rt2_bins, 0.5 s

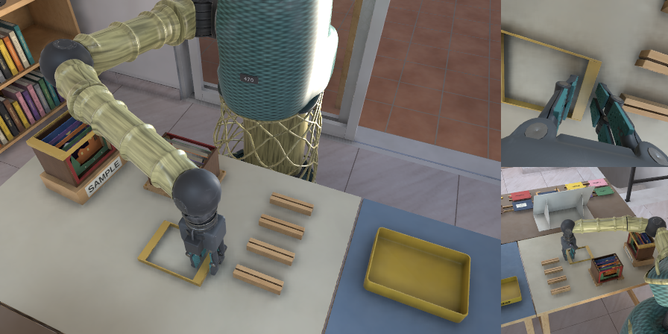R 789 116 25, -1 0 -100, 6 100 0, 34. Camera 1184 362 804, -64 -23 -73, -34 94 0

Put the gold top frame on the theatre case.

0 128 128 131 128 128 128 255
